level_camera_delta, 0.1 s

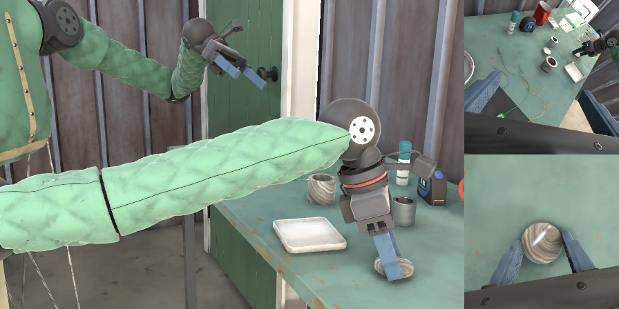R 234 353 649, 35 93 -10, -27 0 -96, 54. L 39 154 1182, 60 47 -65, -56 -32 -76, 110. Camera 372, 0 28 96, 100 0 0

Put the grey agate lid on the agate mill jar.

R498476512500500500493 L500500500500500500500
